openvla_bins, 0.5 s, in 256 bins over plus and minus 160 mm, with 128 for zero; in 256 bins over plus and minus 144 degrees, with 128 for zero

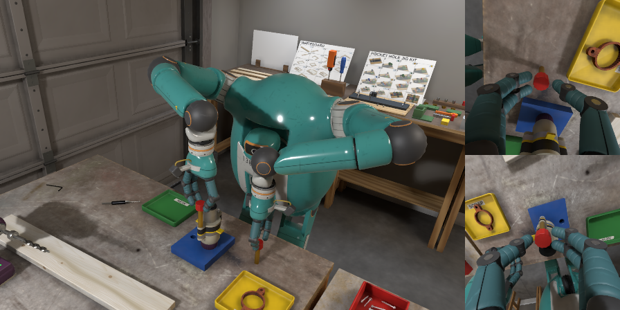R -80 120 930, -5 88 46, -67 -37 64, 27, tips 0 -23 145, 12 21 146, -12 21 146. L 69 225 974, -4 89 46, -37 41 -83, 30, tips 0 24 145, 12 -23 147, -12 -23 147. Base. Camera 721, 4 -89 -45

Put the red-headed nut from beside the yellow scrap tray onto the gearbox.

117 87 130 128 127 127 160 128 111 128 128 146 128 128 146 128 128 134 131 128 128 128 8 128 121 128 128 135 128 128 135 128 128 128 128
